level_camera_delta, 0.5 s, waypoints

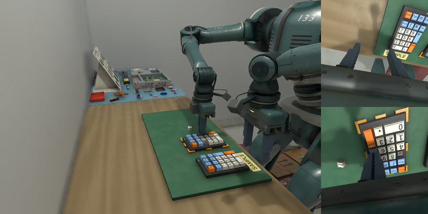R 144 394 744, 0 100 -1, 22 -1 -98, 3. L 232 313 484, 0 100 0, -22 0 97, 60. Base. Camera 447, -1 37 93, 100 3 0

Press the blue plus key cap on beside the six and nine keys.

R500510500500500500503 B500500500
